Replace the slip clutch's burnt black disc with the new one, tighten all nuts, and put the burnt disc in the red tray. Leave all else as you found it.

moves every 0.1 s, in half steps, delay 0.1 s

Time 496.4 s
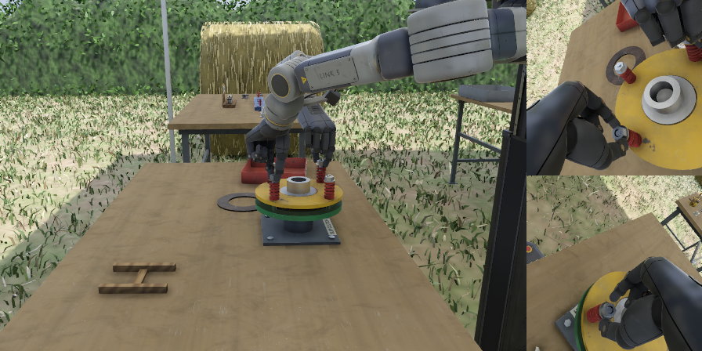C515 R536561515501600500547500411014t515526624i515567626m507544573r490540566l479539559e559517604 L507561484500600500534500406005t515468624i515438625m507456570r490459562l478460556e560494398

R502500501500406500500 L504502499498590500500
R502500500500398500500e439472418 L504502499498598500500
R500498500500396500500 L501502498500600500500
R502498500500394500500e448444414 L503502497500600500500e440486593
R504498499500400500500e453414419 L504502499498596500500e447470595
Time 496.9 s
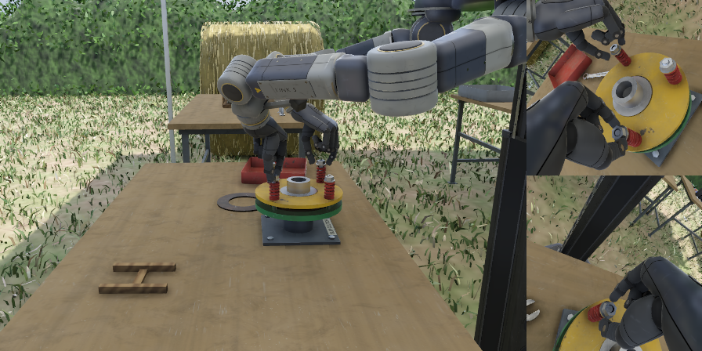C515 R536561515501600500599499483014t515526624i515567626m507543574r490541566l479539559e544511585 L507562484501600501450501413005t515467624i515438625m507456570r490459562l478460556e551506413

R502498500500436502500e473432447 L504500499498564500500
hold
R502500500500496500500 L501500498497504503500
hold
L501500498498500500500
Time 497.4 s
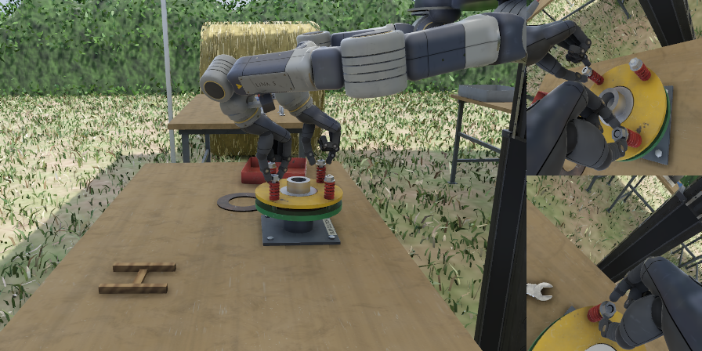C515 R536561515501600500597499523014t515526624i515567626m507543574r490541566l479539559e537498574 L507562484500600501421501438005t514468624i515439625m507456570r490459562l478460556e544502426

Lt502493498i501507498m500500499r500500499
hold
Rt500503500i500496500 Lt502494498m500500499l500500499
R504498499500496500500t500505500i500494500e499494496 Lt500498500i500503500
R504498499500490500500i501494500e495484489 Lt500501500i500499500m500500501r500500501l500500501
R504500499500496500500t500504500i501493500e496482493 L503502497499494502500t500502500i500498500l500500501
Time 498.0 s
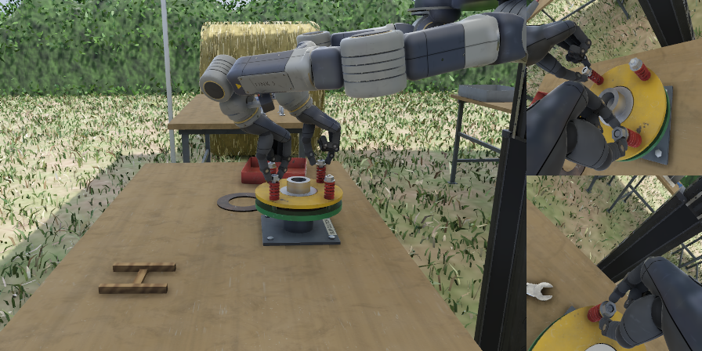C515 R536561515501600500597499524010t515529624i515564626m507543574r490541566l479539559e537498573 L507562484501600501421501438006t514468624i515438625m507456569r490459561l478460555e544502426

R502500500500514500500t500504500i500499499e499486504 L501500498498482500500t500504500i500497500
R500500502500550502500t500502499i500496498 L500500500498450500500i500497500e524504453
R500500502500586502500t501506498i501491497m500500499r500500498l500500499 L500500500500414500500
R502500501500604500500m500500497r500500497l501500498 L502500500500398502500e556508408
R502500500498608500500t502506498i502490497r500500497l501500497e546532594 L502498501500396502500e554492417
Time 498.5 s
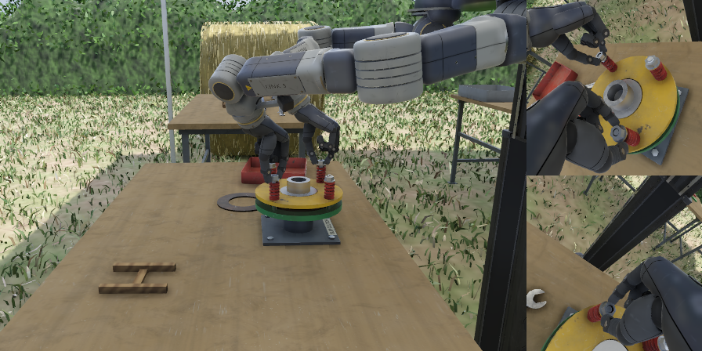C515 R536561515500600501600500491005t515532624i515561625m507543574r490541565l478539559e539496581 L507562484501600500450500414012t514472624i515433625m507456570r490459562l478460556e549503415

R502500500498600500500t502508498i502490497m500500497r500500497 L502496500500402502500i500501499
R500500502500590500500t502510497i502490497m500500497r500500497l500500498e547510575 L502498501500412500500i500501499e536460452
R502500501500578500500t502511497i501489497m500500497l500501498 L500498502500422500500e516438473
R502500501500564500500t502512496i501488496m500500497r500501498l500501498 L502498500500436502500i500501500
R502500501500554500500t503513496i502487495m500500497r500501498l500501498e530488538 L502498500502446501500
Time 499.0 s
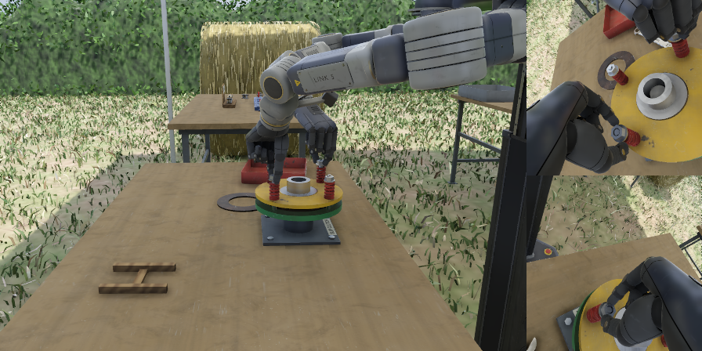C515 R536561515501600500554500416005t514532624i516560625m507544569r490540561l479539555e552499603 L507562484500600499534499406012t514472624i515433625m507456570r490459562l478460556e559494399

R502500501500550500500t503515496i503486495m500500497r500501498l500501498 L502498500502450500500
R502500501500548500500t503516495i503485494r500501498l500501498 L502500501500450500500t500501500e485430524
R504500501500550502500i502484494m500501498r500501498l500501498 L505500503500450500500
R504500501500552502500e512458516 L504498501500450500500e486482520
R504500501500552500500t504516495m500501498r499501498 L502498500500448500500
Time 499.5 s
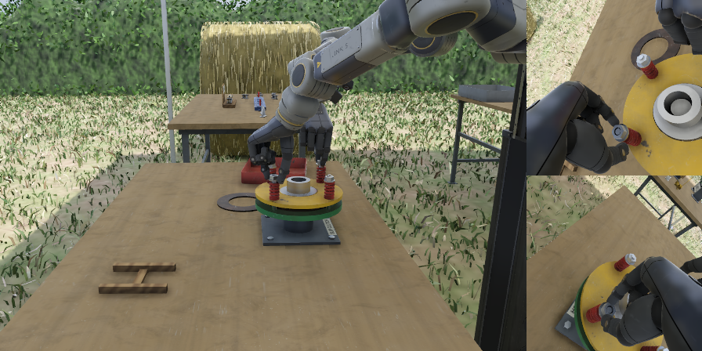C515 R535561515501600500508500400004t514532624i517559625m507544565r490542558l478541552e559494611 L507562484500600499574500433013t514473624i515434625m507456570r490459562l478460556e558478402

R502500501502552500500 L500498500500446500500
R504500501502554500500e500472498 L502500500502446500500e480524521
R506502501500554500500e505522505 L500498500500444502500
R506500501500556500500 L502498501500444500500t501500500m500500502r500500502l501500502
R504500501502560500500e501576498 L503498503500442500500i500499500l501501502
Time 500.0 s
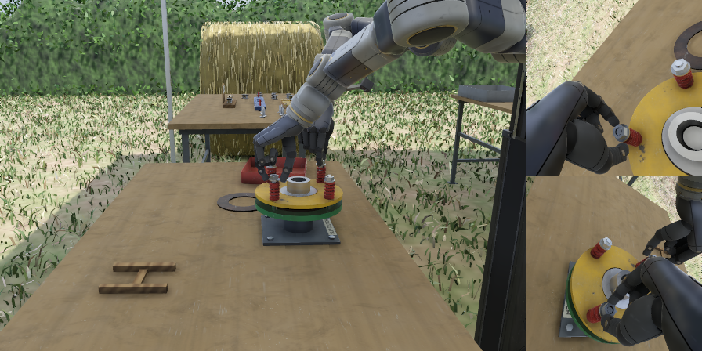C515 R536561515501600500458500409005t514532624i516559625m507545563r490543556l478542551e561487613 L507562484500600500597500478013t514473624i515434625m507456570r490459562l478460556e553482407

R504502499502572501500 L502500501500430500500t501501500m499500502r500500502l501501502
R504500499502586501500 L502500500500416500500m499500502r500500502l500500502e459522570
R503500497502596501500 L502500500500406500500
R503500497502602501500e439574402 L502500500498400499500m500500502r500500502e466532587
R503500497500576502500 L504500499498428499500
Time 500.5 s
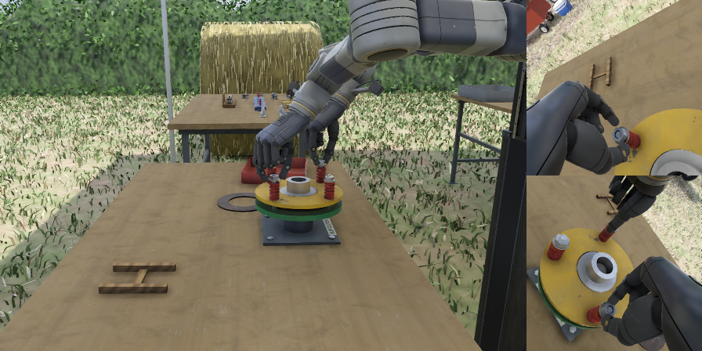C515 R536561515501600500408501460005t514533624i516560625m507545563r490543556l478541551e556509605 L507562484500600501588500548014t515474624i516433625m506456573r490459565l478461559e544489422

R503500497502532501500 L504498499500470500500
L505498497500494500500
hold
L502500500
hold
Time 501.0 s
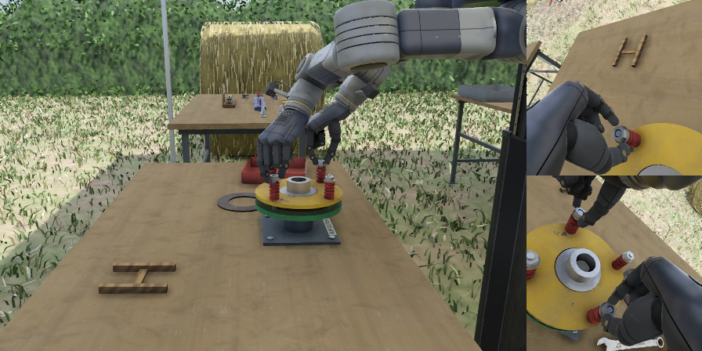C515 R536561515500600500400500493005t514533624i516560625m507545563r490543556l478541551e550515595 L507562484500600500568500573014t515474624i516433625m506456574r490459566l478461559e541492430

Rt503510497i502489497 L502500500500498500500t500496500i499502500
Rt501503499i501498499 L501498498500494500500
Rt500499500i500501500 L501498498500492500500t500496500i500503500
R503500497500492500500t500498500i499502500 L502500500500502500500t500496500i500503500
R503500497500474500500t500497500i499503500 L502500500500524500500t500501500i500503500
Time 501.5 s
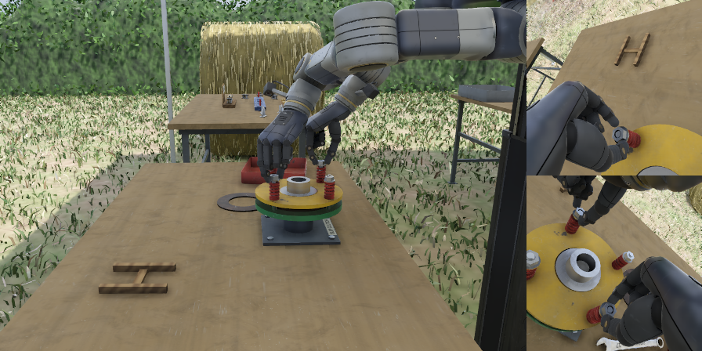C515 R536561515500600500400500493007t514532624i516561625m507545563r490543556l478541551e550515594 L507562484500600500565500576010t515471624i515434625m506456574r490459566l478461559e541493431

R502500500501438498500t501496500i500505500m500500501r500500501l500500501e533456566 L501498498500562500500t500502500i500503500e517476451
R502500501501410498500i500505499m500499505r500499502 L501498498502590500500i500504500
R504500501500404500500i500504500m500499504r500498506l501498505e547422575 L504500499502596500500e538470419
R502500500498410500500i500501500m499499507r500499504l501499503 L504500499500592502500t500497500i500501500
R500498500498422500500m499500506e512408522 L504500499500580502500t501492498i501506498m500500499r500500498l501500499e540480435
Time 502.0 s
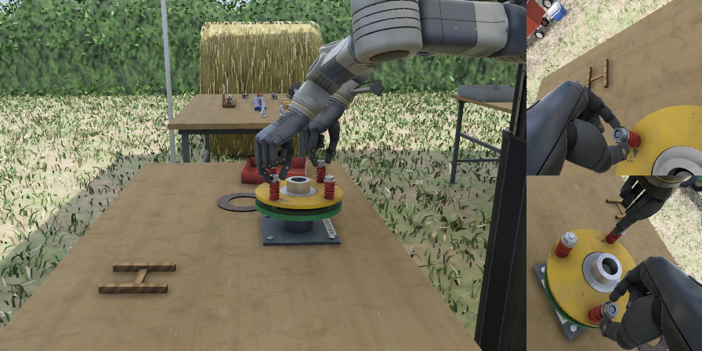C515 R536562515501600501422502437014t515527624i515567625m507544567r490541559l478541553e559502610 L507562484501600500597499526011t515472624i515437626m506456574r490459566l478461559e547487417

R499496502498436500500m500500502r500500502l500500502 L502500500502566500500m500500497r500500497l501500498
R499498502498444500500m500500502 L502500501502558500500t500493498i501507498r500500497l500500497e527482467
R500498500498446500500m500500502r500500502e494478491 L504500499500554500500m500500497r500500497
R500498500500448500500r500500502l500500502e492502494 L504500501500552500500t499495499
R500498500500452500500m500500502r500500502 L504502501502548500500m500500498e511464495
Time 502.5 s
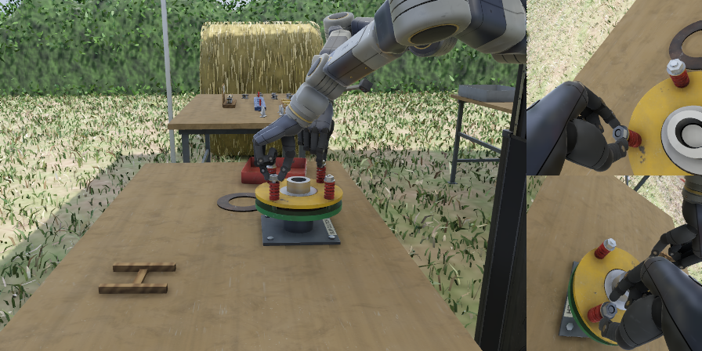C515 R536561515500600500473501404014t515527624i515568625m506543572r490541563l478540557e560485612 L507562484500600500593500463005t516468623i515439625m506456571r490459563l479461557e555481405

R504500499500454500500r500500502 L504502499501546498500i501507498l501499499
R506500499498452499500e489542490 L504502499500546498500
R504498499498452499500r500499501l501499501 L502502500500546500500
R502498500500454500500 L502502500500546500500e507554478
R501500498500454502500 L504502499500548500500e513588468
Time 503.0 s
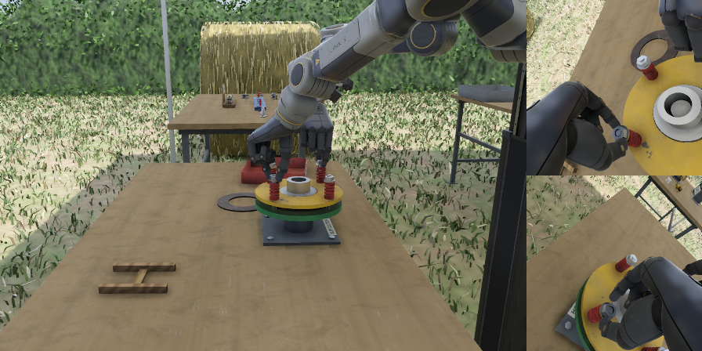C515 R536561515501600499518499402013t515527624i515568625m506543574r490541566l478540559e557494609 L507562484500600500568500426005t515467624i515439625m506456569r490459562l479460555e557474404

R501500498500454502500 L504502499500548500500e510602475
R502500500500454500500 L504502499500548498500e508604490
R502500501502438500500 L504502499500564498500e499612513
R502500501500420500500 L504502499500582500500t500494499i501507498m500500499r500499499
R500500498500408500500e449500418 L503502497500596500500t500493498i501509497m500500498r500499498l500500499
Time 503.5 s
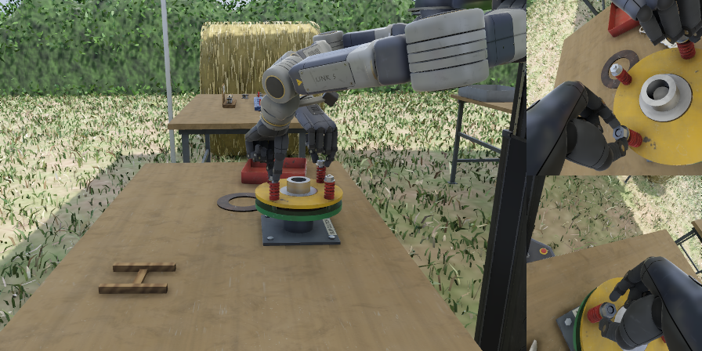C515 R536561515501600500563500422013t515527624i515568625m506543574r490540566l479539560e550498601 L507562484500600500524500403005t515467624i516439625m506456569r490459562l479460555e560500400

R501498498500400500500 L503502497498604500500t501492498i502510497
R502498500500396502500e456488404 L504502499498608500500t501491498i502512497m500500498r500500498l500500498
R502500501500394502500 L504502499498608500500t501491497i502513496m500500498r499499498
R502498500500418500500e479490431 L503502497498584500500t501489497i502514496m500500498l500499498
R502498500500462500500 L503502497498540499500t501487496i503515495m500500498r500499498
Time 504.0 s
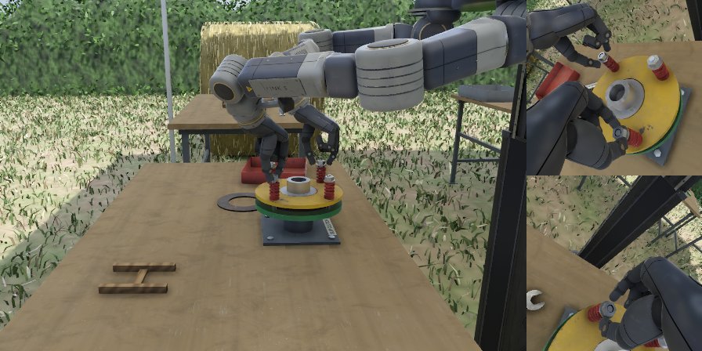C515 R536561515500600500600500506013t515527624i515568625m506543574r490540566l479539560e538497578 L507562485500600501434501425004t515467624i515439625m507456566r490458559l479460553e546505420

Lt501486495i503516494
L503502497498502500500
Lt502485495i502516494m500499498r500499499l500500499
hold
R502498500502496500500t500503500i500496500 Lt501492498i501508498m500500499r500500499
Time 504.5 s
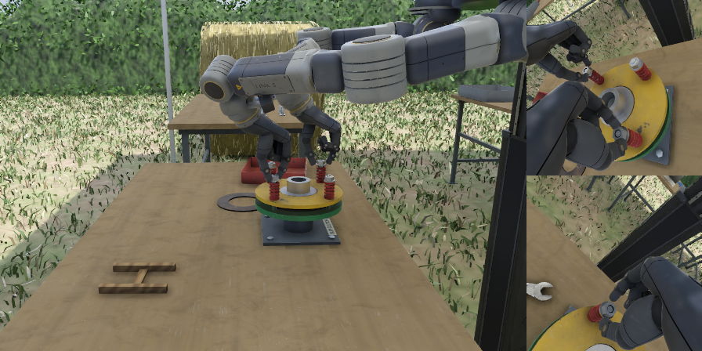C515 R536561515500600500597500523013t515527624i515568625m506543574r490540566l479539560e537496574 L507562485501600501421501438004t514467624i516440625m507455564r490457557l478459552e544504426

R502500500500490500500 Lt501500500i501500500m500501501r500501501l500500501
R501500498500492500500t500503500i500496500 L501502496496496501500t500501500i500499500
R503498497500504500500t500503500i500496500 L501502498496490501500t500503500i500498500
R504500499500534500500i500501500e506502525 L501502498498464500500t500504500i500497500
R502500501500574500500t500503501 L501502498499426502500e536516427
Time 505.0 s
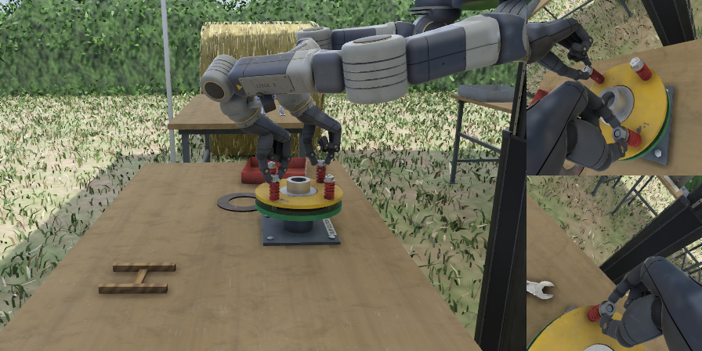C515 R536561515501600500597499525008t515531624i516563625m506543574r490540566l479539560e537496573 L507562484501600500423501436007t514469624i516438625m507456564r490458558l478459552e544504425

R500500502500600500500t500499500i500498499 L501500498499402502500i500498500e550512410
R504500501500608500500t501505498i501491498m500500499r500500499l500500499 L502498500498394500500
R504498501500602500500t501506498i501491498m500500497r500500497l500500498e544510588 L502498500500396500500i500501499e552496428
R502498501500594500500t502508498l501500497 L502496500500406502500i500502499e543472440
R502500501500586500500t502509498m500500497r500500497 L502496500500414502500i500502499e527450458
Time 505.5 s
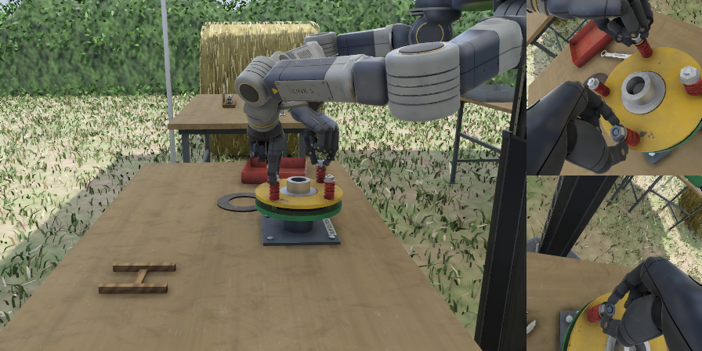C515 R536561515501600500582500443006t514531624i516560625m506543573r490540565l478539559e545499593 L507562484501600499498499400012t514472624i516434625m507456564r490458558l478459552e557506404

R502500500498574500500t502509497i500494498m500500497r500500497l501501498 L502498500500426502500
R502500500498564500500t503511497i501493498m500500497l500501498e533488543 L502500500500436500500i501502500e502446493
R502500500500560500500t503512497i501492498m500500497r500501498l500501498 L502500500500442500500e491436504
R502500500500558502500i501491497m500500497r500501498l500501498 L502500501500444500500
R504500499500558502500t503514496i501489497m500500497r500501498l500501498 L504500501502442500500i500502500e487470514
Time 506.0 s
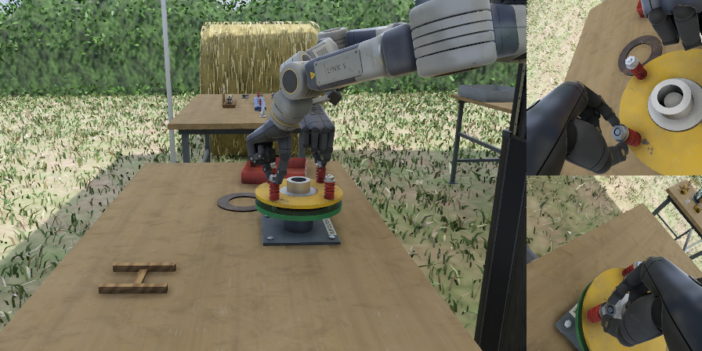C515 R536561515501600500526500403004t514532624i516560625m507544568r490540561l479540555e556495608 L507562484500600499561499421012t514472624i516435625m507456564r490458558l478459552e560490398

R502500500500558500500t504515495i502487496r500501498l500501498e508434506 L504498499502442500500
R502500500500558500500t504516495i502486496m500501498r500501498 L502498500500442500500
R502500500502556500500 L500500498500444500500
R504500499500550500500t504516495i503485495m500501498r500501498l500500499e494456483 L500498498500450502500e479518524
R506502499500546500500e502522508 L501500498500454502500
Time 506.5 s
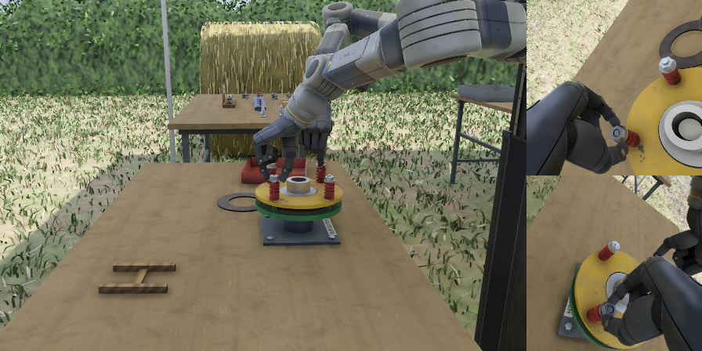C515 R535561515501600500472501404004t514533624i516560625m507545564r490542558l478541552e558476608 L507562484501600500593500464011t514472624i516435625m507456564r490458558l478459552e557490402

R506502499500546498500e508574523 L502500501500456500500
R504500499500548500500e507598519 L503498503500452498500i499500500
R504502499502564500500t507517495 L502498501498438500500
R504502499502582500500 L502500500498422500500i500499500e459522570
R501500498502594500500 L502500500500410500500t501501500i500498500m500499503r500500502l500500502
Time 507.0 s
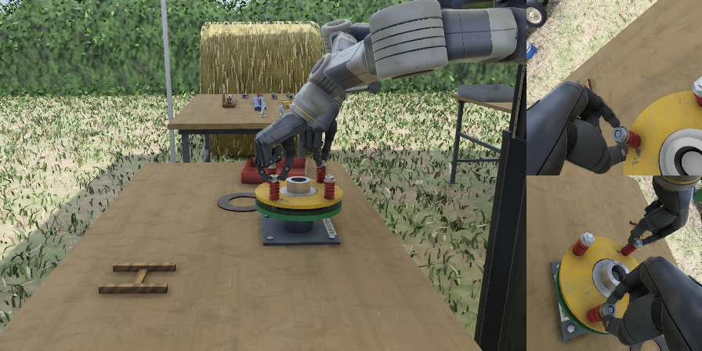C515 R536561515501600500431501428004t512533624i517559625m507545563r490542556l478541551e559493611 L507562484500600500599500512011t514472624i516436625m507456564r490458558l478459552e550495411

R501500498500604500500 L502500500500400500500m500499504e464528587
R503500497500584502500 L504500499500420498500
R503500497502542501500t508517494l500501499 L504500499500462498500m500500502r500500502l500500502
Li499499500m500500502l501502503
Lr500500502l501502503
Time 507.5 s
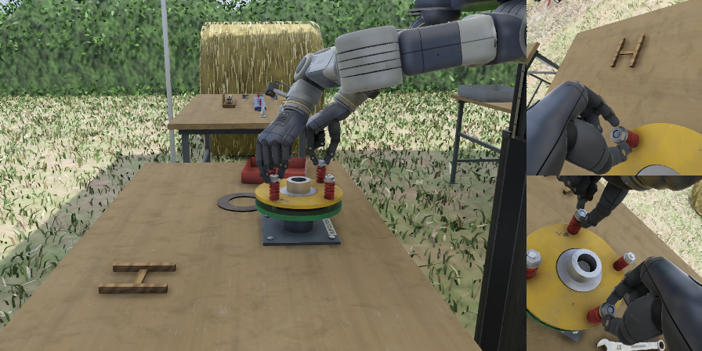C515 R535561515500600499400500492004t513533624i517559625m507545563r490542556l478542551e549510595 L507562485500600500568500573013t515473624i516434625m507455568r490458560l478459555e542501429

Lm499500502r500500502l501501503
Rt503508498i500492498 L501500498500506500500t500497501i500504501m499501505r500502505l501501503
Rt499500500i500499500 L501498498500514500500
R503500497501496498500t499498500i500501500 L503498497500522500500t500496500i500506500l500500501
R503500497501490498500t500498500i500502500 L503498497500524502500t500495500i501508500m500500501
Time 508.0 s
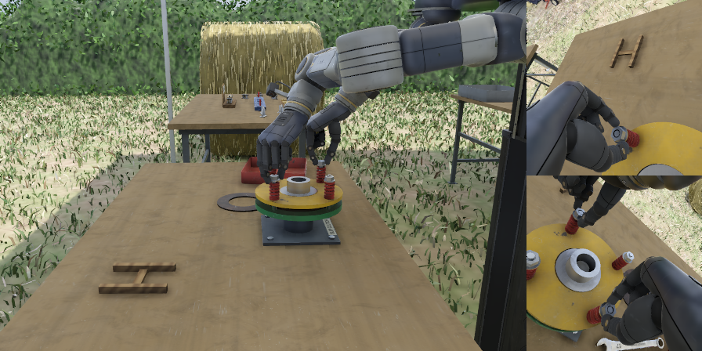C515 R536561515500600500400500493006t514532624i516560626m507545563r490543556l478542551e549510594 L507562485501600500571500570010t515471625i515435626m506456573r490460566l479461560e543500428

R502502500500466498500t501497500i500503500e519476536 L503498497500522502500t500497499i501505499
R502502500500428500500t501495500i500506500m500500502r500499502l500499502 L503500497500518500500t501491497i502511496m500500498r500500498l500500498e504488485
R503500503500406500500t501496500i499506499m500501504r500499504l500499503 L502500500500532500500t500492498i501508497m500500497r500500497
R505500503500404498500t501498500i499503499m500500506l501498505 L502500501500558500500i501506498m500500497r500500497l501500497
R502500501500414500500i499501500m500500506r500499506l501499503e525408533 L502502501500574500500t499493498m500500497r500500497e530482437
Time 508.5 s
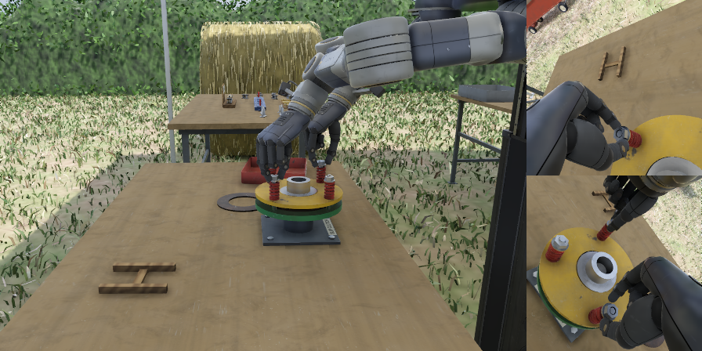C515 R536562515501600501415501447014t514527624i516567626m507545565r490542558l478541552e556501607 L507562484500600500586500551006t516469624i516440625m506456572r490460565l479461558e545498422

R500498498498430500500r500499505l501498504e505400505 L504502499500566500500r500499498l500499498
R500496498498444500500r500499505l501499504 L504502499502552500500
R498496500498452500500m499500502r500500502 L502502500502546500500
R499498502498454500500r500500501e495472489 L504502499500546500500e524486465
R498500500500448500500 L504502499500550500500
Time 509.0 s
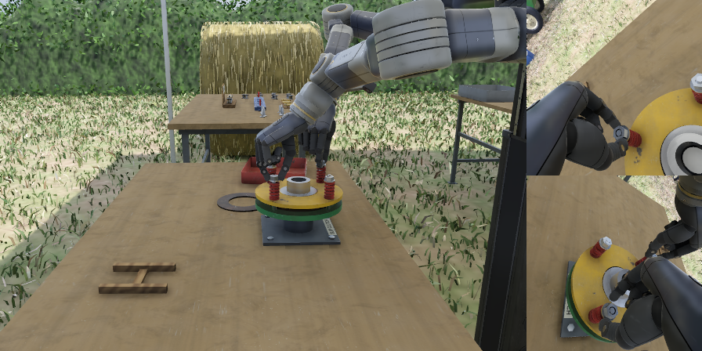C515 R536562515501600501463501407015t515526624i515568626m506545571r490540566l479539559e558479609 L507562484500600500600500496005t515468624i516439625m506456570r490459562l479460556e552494408

R502500500500442500500m500499501 L504502499501554498500
R506498499498438499500 L504502501501558498500
R504498499498436499500m500499501e485556487 L504504501500558500500e513456486
R504498499500438500500m500500501 L506504499500556500500t501496499i501508498m500500499
R502498500500442502500m500500501 L506502499500554498500
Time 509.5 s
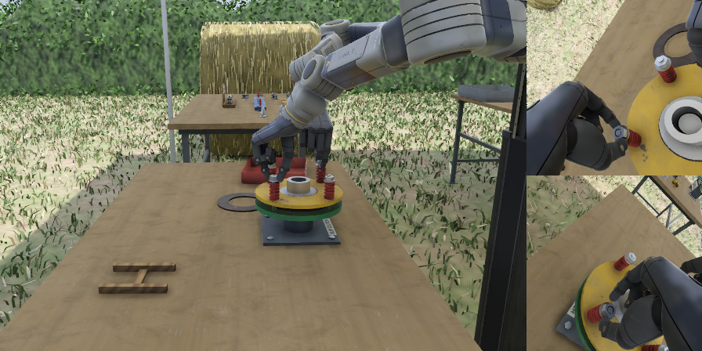C515 R536562515501600500517499401015t515526624i515568626m506544573r490540566l479539559e557491609 L507562484500600500585500447005t515467623i516439626m506456570r490459562l478460556e558486401

R502500500500444500500 L504502499501552498500
R502500500500442500500e467516457 L504504499501554498500t501495499i502510497r499500499
R502500500500440500500 L504502499500558498500t500493499i502511497m500500499l500500499e509584487
R502500500500438502500 L506502499500560500500t500492498i502512496m500500498r500499498e509610496
R501500498500432502500 L506504499500564498500t500490497i502513496l500499498e499600515
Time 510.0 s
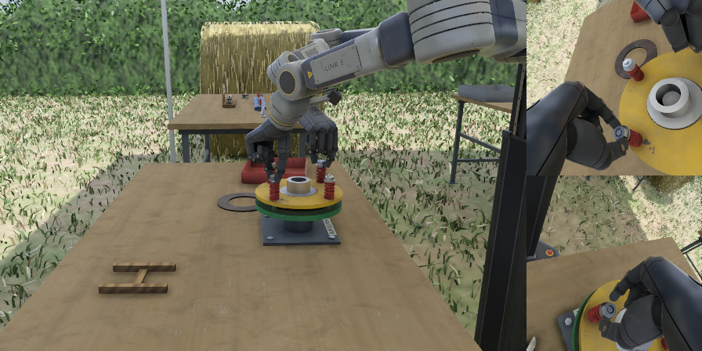C515 R536561515501600500567499426015t515526624i515568626m506544574r490540566l479539559e549497599 L507562484499600500547500412005t516467624i516439626m506456569r490459561l478460555e560491398

R502498500500418500500 L506504499500578498500t500489497i502515496m500500498r500499498
R502498500500406500500e461496415 L506504499500590498500t501489497i503516495m500500498
R502500500500400500500e463484406 L505504497500598498500t501487496i503518494m500500498r500500498l501500499
R502500500502406500500 L505504497498600499500t501485495i503519493m500500498r500499498l501500499
R502498500502444500500 L505504497498600499500e441484595
